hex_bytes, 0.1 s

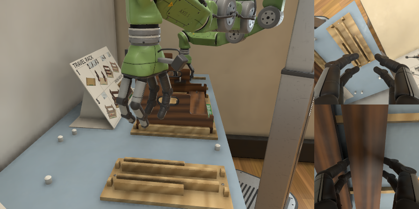R 167 417 1474, 0 100 1, 99 0 -12, 71, tips 18 -44 146, 18 44 147, -18 44 147, -18 -44 147. L -22 213 461, 0 100 0, -62 0 -79, 36, tips 18 26 146, 18 -26 147, -18 -26 147, -18 26 147. Base. Camera 458, 0 38 93, 100 0 0

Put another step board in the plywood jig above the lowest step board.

7D182A7118008008008DE800800800800800800800800800800800800800800800800800800B73800800800800800800800800800800800800800800800
